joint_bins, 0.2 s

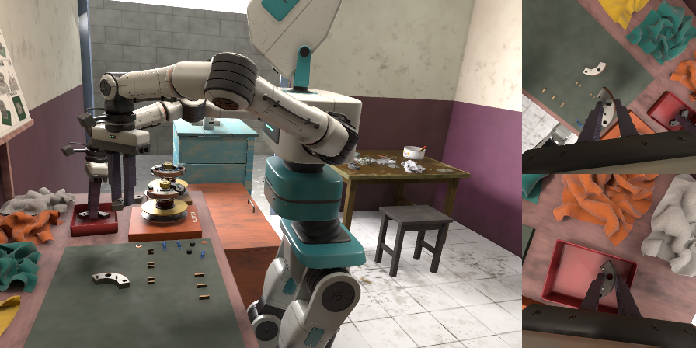R joints 92 4 -120 34 -66 69 8, 663 -125 875, 12 3 -99, 32 -95 2, 28. L joints 118 26 -118 80 -62 81 -79, 527 162 1028, 0 0 -100, 82 -57 0, 28. Torso joints 372. Base. Camera 390 1071 1368, -20 -94 -29, -98 19 7

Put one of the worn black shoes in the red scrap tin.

127 127 128 126 128 128 127 85 128 128 128 128 128 128 128 0 128 128 128 128
